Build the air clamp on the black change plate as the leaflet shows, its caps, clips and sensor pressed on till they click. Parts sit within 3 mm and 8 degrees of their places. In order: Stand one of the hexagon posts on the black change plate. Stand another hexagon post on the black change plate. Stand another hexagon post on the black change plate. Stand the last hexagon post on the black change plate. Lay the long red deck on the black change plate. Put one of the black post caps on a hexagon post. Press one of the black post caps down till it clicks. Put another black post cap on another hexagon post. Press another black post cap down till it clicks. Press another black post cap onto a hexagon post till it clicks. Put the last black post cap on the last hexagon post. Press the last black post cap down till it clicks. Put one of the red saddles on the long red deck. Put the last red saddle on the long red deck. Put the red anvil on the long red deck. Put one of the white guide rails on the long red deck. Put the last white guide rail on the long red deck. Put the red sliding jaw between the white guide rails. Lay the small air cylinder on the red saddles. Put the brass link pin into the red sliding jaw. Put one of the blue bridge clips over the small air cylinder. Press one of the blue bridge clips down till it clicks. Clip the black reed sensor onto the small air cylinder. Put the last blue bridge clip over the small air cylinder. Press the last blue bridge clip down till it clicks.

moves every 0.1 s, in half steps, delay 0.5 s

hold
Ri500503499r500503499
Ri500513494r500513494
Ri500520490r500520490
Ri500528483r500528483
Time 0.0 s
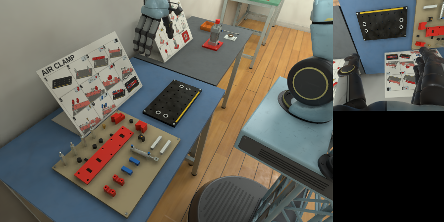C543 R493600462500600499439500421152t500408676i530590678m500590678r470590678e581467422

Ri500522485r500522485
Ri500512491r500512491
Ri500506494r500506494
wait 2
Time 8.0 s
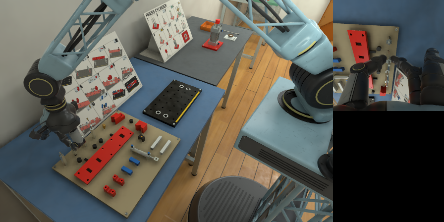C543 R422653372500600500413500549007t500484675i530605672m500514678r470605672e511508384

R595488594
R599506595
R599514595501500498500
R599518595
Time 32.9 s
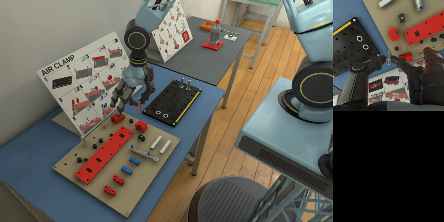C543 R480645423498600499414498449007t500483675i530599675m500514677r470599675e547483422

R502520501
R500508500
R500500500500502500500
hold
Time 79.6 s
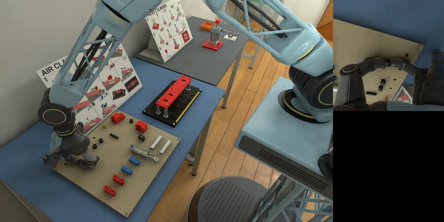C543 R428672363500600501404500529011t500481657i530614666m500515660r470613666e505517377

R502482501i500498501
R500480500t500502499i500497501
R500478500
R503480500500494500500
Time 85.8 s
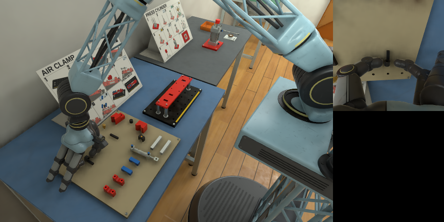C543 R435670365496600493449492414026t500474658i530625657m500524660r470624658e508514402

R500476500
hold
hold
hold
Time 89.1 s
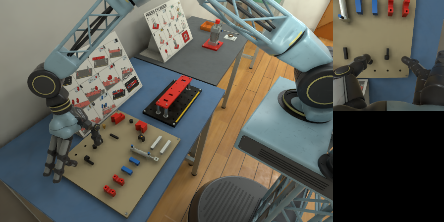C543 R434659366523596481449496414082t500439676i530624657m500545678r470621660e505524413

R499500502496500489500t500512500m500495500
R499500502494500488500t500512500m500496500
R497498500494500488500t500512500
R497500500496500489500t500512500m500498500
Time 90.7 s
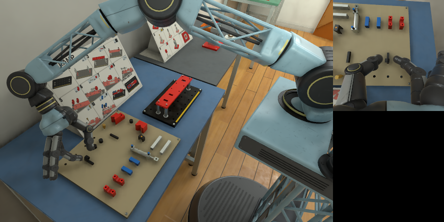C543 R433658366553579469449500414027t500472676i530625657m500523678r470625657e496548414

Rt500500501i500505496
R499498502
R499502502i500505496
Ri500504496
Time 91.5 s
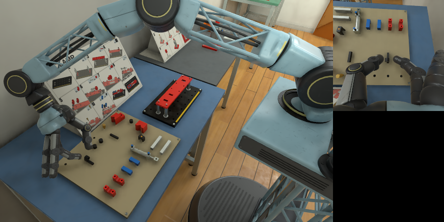C543 R432657367555577467449499414024t500475676i530623659m500523678r470625657e495552414

R500502500
hold
R502502501
hold
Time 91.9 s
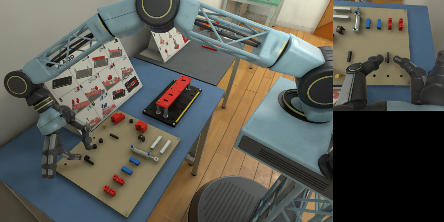C543 R432658367555577467449499414024t500475676i530625657m500523678r470625657e494552414

hold
hold
R502512501501500498500
R503524502
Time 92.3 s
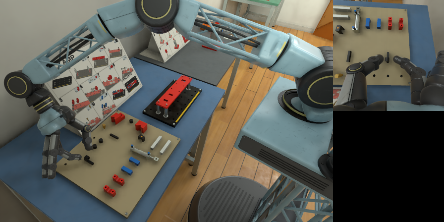C543 R432658367555577467449499414024t500475676i530625657m500523678r470625657e494552414

R503532502
R502530501
R502522501
R502516501t500502500m500498500
R502512501t500502499m500497499
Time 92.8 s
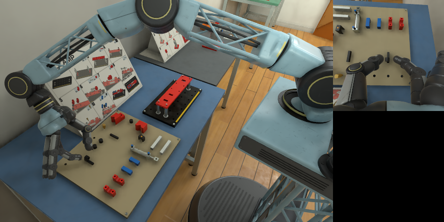C543 R432659367556576467449500414024t500475676i530625657m500523678r470625657e494553413

R500508500t500504499i500495505m500495499r500495504
Rt500503500i500500499m500498500r500500499
Rt500504501i500501499m500497501r500501499
Rt500504501m500497501
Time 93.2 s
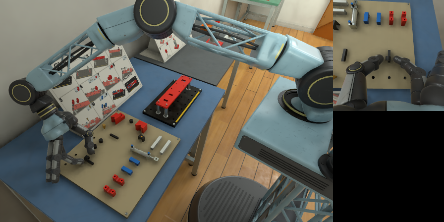C543 R432666367556576467449500414024t500475676i530625657m500523678r470625657e493558413

Rt500505500m500496500
Rt500506500m500494500
Rt500502499m500498499
Rt500504498i500496503m500494497r500496503
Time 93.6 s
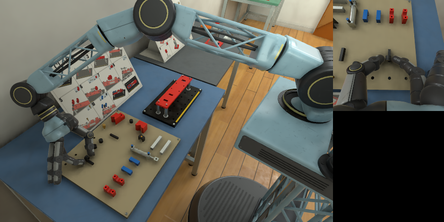C543 R432667367556576468449500414018t500478675i530622659m500519677r470622659e493558413

R500498500i500493506m500493497r500493506
R500482500t500505498i500493506r500493506
R505464504502502501500t500504499i500492506r500493506
R522454524507506508500i500492506m500495498r500492506e530438550
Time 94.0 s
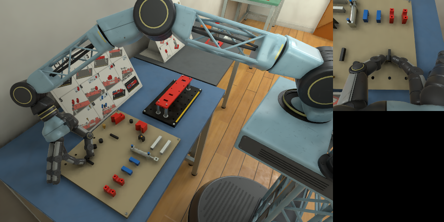C543 R432667367556576468449501414012t500481677i530625657m500517679r470625657e493558413

R538454546511510516500i500493505e553416590
R550458563512514521500e568402599
R558470569513516522500m500494498r500497502e576394582
R562480574518516523500e580390560
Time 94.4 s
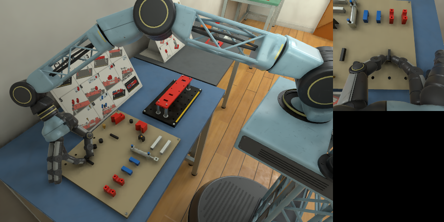C543 R432664367556576468449500414011t500481676i530618662m500516678r470618662e494555414

R565484579519516524500i500499501
R569484582520518523500i500498501m500493498r500498501
R572484584520518523500i500497502r500497502e587396518
R575484589525518524500i500497502r500497502e594412531
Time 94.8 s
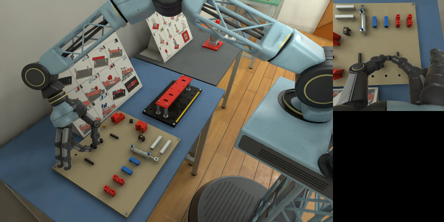C543 R439657376546584470443501418012t500482676i530611667m500517678r470612667e503540428

R579484595528520523500i500497502r500497502e600426540
R583484600529520524500e601434536
R585484599532520524500e599436525
R583484595532520521500e586440505
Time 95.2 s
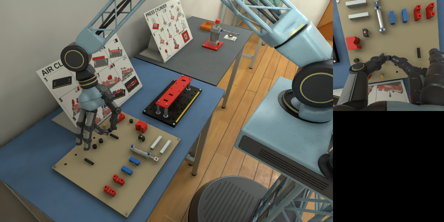C543 R455653395524595479432501427011t500482676i530609669m500516678r470609669e526511439

R577486593531520518500e564434468
R573488590531520518500e541432436
R570486583531518516500e527440425
R567486581530518513500e516454432
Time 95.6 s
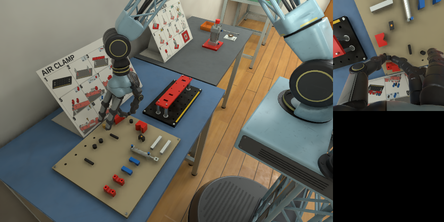C543 R470650414506600495422501437011t500481676i530607670m500516678r470607670e542499445

R566488582532518511500e510470450
R564490581532518511500e508484473
R568488586534518511500
R575488597539522512500e497502500
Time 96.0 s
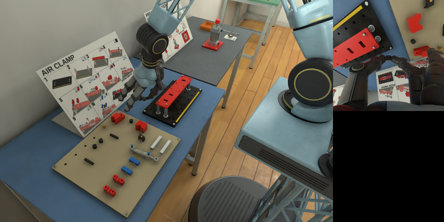C543 R489647437490597520412501452011t500481676i530606671m500516678r470606671e559482436

R577488601540522510500
R572490597540520507500
R562500584536518505500
R549518567532516504500
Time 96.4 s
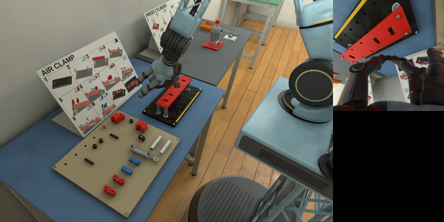C543 R503645455485590542407501464011t500481676i530606671m500516678r470606671e562477430

R529530544523512502500
R512534524
R502524507506502499500
R500512500m500494498
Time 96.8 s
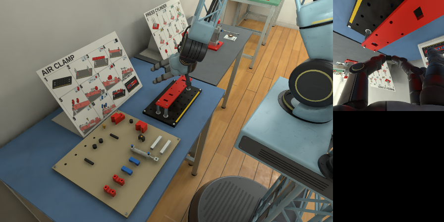C543 R520642476488574566402502479011t500481676i530606671m500516678r470606671e561481435

R499504502503500500500i500502499r500501499
Ri500503498r500503498
hold
Ri500502498r500503498
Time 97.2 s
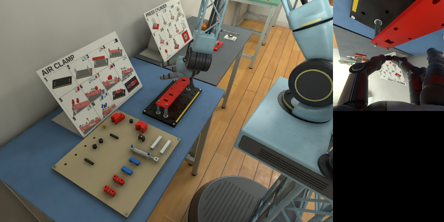C543 R526647484491566575401502486011t500481676i530606671m500516678r470606671e554489443

hold
hold
hold
R503500500499500502500
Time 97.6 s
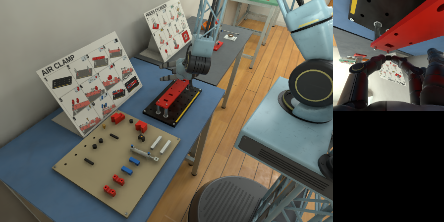C543 R526649484491564576401503487011t500481676i530608670m500516678r470607670e552491444

R504500501496498505500
R504502501496498505500
R504502501496498505500
R500504500
R502504501
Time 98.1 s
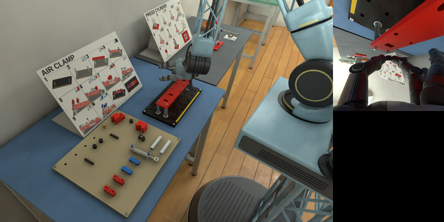C543 R526649484491564576401502487011t500481676i530610668m500516678r470610668e553491444

R500508500
R500510500
R500510500
R500510500
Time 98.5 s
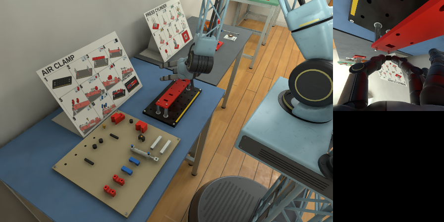C543 R526649484488566574401499485011t500481676i530610668m500516678r470610668e555490445

R500510500
R500510500
R500500500
hold
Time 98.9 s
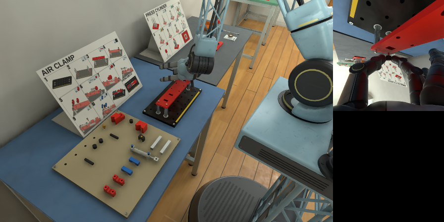C543 R526651484488566574401499485011t500481676i530610668m500516678r470610668e554492447

hold
hold
hold
hold
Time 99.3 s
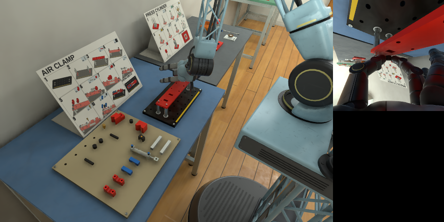C543 R526653484488566574401499485011t500482676i530610668m500517678r470610668e553493448

Rt500503499i500501500m500495498
Rt500501500m500498500
Rt500499500i500499500m500501500
Ri500499500
Rt500499500
Rt500498500m500501500
Rt500497500m500502500
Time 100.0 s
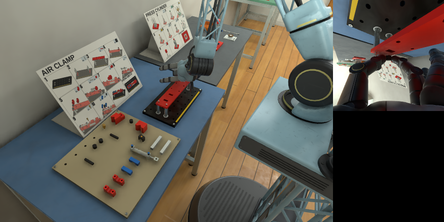C543 R526652484488566574401499485012t500482676i530611668m500517678r470610668e553493448

Rt500495500m500503500
Rt500495500
Rt500495501
hold
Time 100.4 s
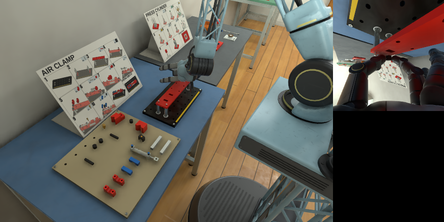C543 R526652484488566574401499485014t500481676i530610668m500518679r470610668e553493448

R500498500t500494501i500506497m500502500r500505496
R500492500t500494501i500509494r500510493
R500480500t500494500i500511492r500511492
R502470501t500499500i500508493r500509494
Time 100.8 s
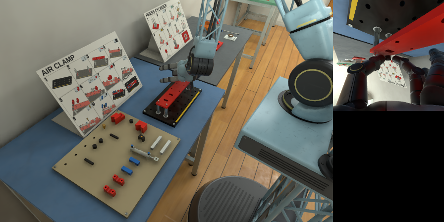C543 R526652484488566574401499485020t500478675i530610668m500521679r470610668e553493448

R502472501485500496500t500502500i500506495r500506495
R502482504468500493500
R501486506458498493500i500502498e587444478
R498488506459498494500r500501499e576458485
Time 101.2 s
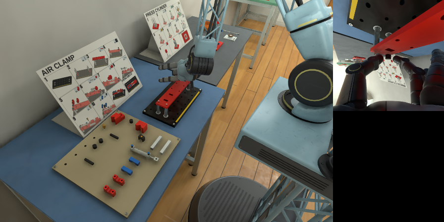C543 R526651484488566574401499485026t500473676i530616664m500522679r470616663e553493447

R498490506468498496500i500501499e545472484
R498492503475498496500
R499494502480500497500
R500494503480500497500
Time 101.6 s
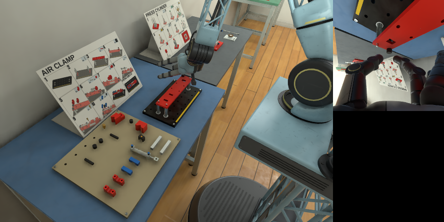C543 R527646484491579561401500485025t500474676i530624658m500523679r470624658e567481441

R500496503480500497500e519494502
R496496505480500497500
R499496504480500497500
R499496504480498497500
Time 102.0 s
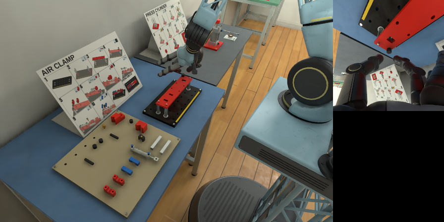C543 R526645485493589544401500484025t500474676i530625657m500523679r470624657e573476437

R502496504478498496500
R502496504475498496500e552518554
R499496504475500496500
R499498502476500495500e538524549
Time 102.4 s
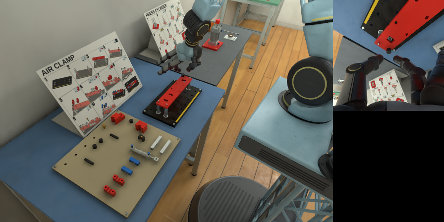C543 R526644485495595532401500484025t500474676i530625657m500523679r470624657e576475438

R500498503476498495500e532526544
R500496503480498497500
R499494504486500499500
hold
